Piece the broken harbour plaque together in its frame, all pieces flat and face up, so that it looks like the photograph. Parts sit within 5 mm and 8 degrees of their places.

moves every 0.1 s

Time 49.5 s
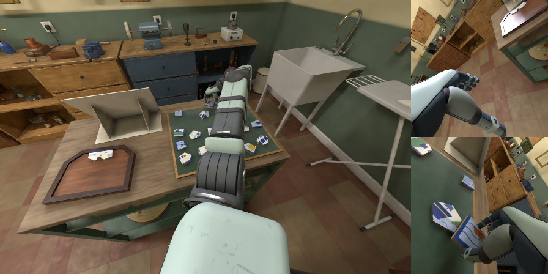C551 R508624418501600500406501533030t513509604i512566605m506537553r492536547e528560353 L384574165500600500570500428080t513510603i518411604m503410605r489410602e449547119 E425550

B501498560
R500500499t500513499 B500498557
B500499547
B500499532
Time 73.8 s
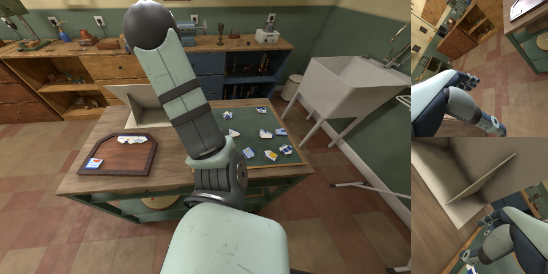C551 R477624384501600502470498595037t513505604i513573605m505536562r492534555e478518320 L384574165500600500570500428080t513510603i518411604m503410605r489410602e452547118 E425550

R535502531499466499500t500499500i500501500e552510544
R530502532500465499500e534522539
R525501532500464500500t500499500i500501500e533527537
R521500532499464501500e534533536
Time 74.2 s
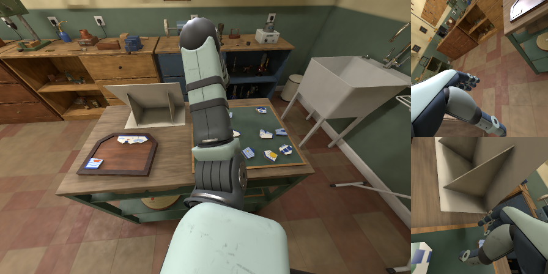C551 R490624398501600501426500567038t513505604i513574605m505536562r492534555e497526338 L384574165500600500570500428080t513510603i518411604m503410605r489410602e452547118 E425550

R517500531499466501500t500499500e531538532
R513502527500469500500e534538526
R508501525500471500500e539539521
R506502523500475501500e540545518
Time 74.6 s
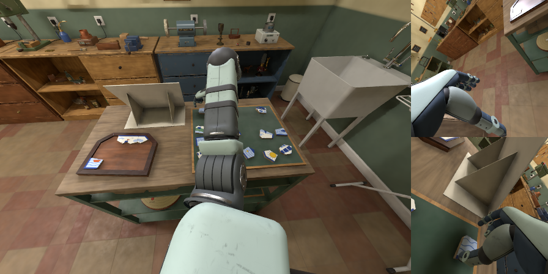C551 R494624409501600500405501531039t513504604i513575605m505536562r492534555e512543350 L384574165500600500570500428080t513510603i518411604m503410605r489410602e451547118 E425550

R506505520500478501500e540553515
R505508516500482500500
R503511511501489500500
R502510506501495500500
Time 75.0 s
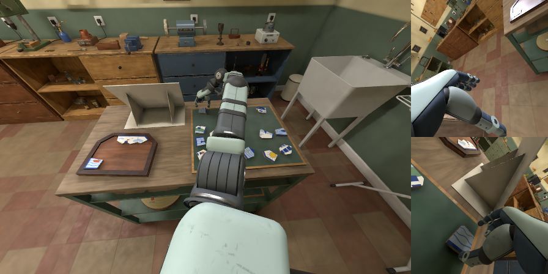C551 R496628416500600500400500504039t513504604i513575605m505536562r492534555e525565354 L384574165500600500570500428080t513510603i518411604m503410605r489410602e451547118 E425550

R501505502
hold
hold
hold
hold
